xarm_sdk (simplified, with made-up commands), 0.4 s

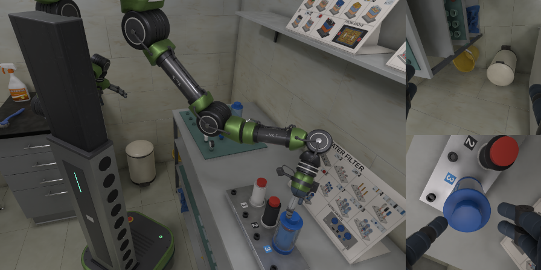R 40 -824 233, 3 0 -100, 99 -12 3, 57, tips 0 -39 146, 12 36 147, -12 36 146. L 300 254 237, 41 -17 -90, -51 78 -37, 126, tips 0 75 145, 12 -74 147, -12 -74 147. Base. Camera -602 -806 883, 74 38 -56, 48 -88 4
right.set_servo_cartesian([39.9, -823.6, 233.1, 178.5, -0.1, 83.2])
right.set_gripper_position(387)
right.move_thumb(0.0, -38.8, 145.6)
right.move_index(11.5, 35.9, 146.6)
right.move_middle(-11.5, 35.7, 146.0)
left.set_servo_cartesian([300.0, 254.4, 236.8, -157.4, 13.4, -141.5])
left.set_gripper_position(850)
left.move_thumb(0.0, 75.2, 145.4)
left.move_index(11.5, -74.1, 146.5)
left.move_middle(-11.5, -74.1, 146.5)
base.move(0.0, 0.0, 0.0)

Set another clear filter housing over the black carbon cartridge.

right.set_servo_cartesian([126.4, -735.2, 245.9, 178.5, 0.0, 107.1])
right.set_gripper_position(392)
right.move_thumb(0.0, -38.4, 145.8)
right.move_index(11.5, 36.7, 146.7)
right.move_middle(-11.5, 36.9, 147.0)
left.set_servo_cartesian([300.2, 254.4, 236.6, -157.4, 13.3, -141.5])
base.move(-0.1, -0.1, 0.0)
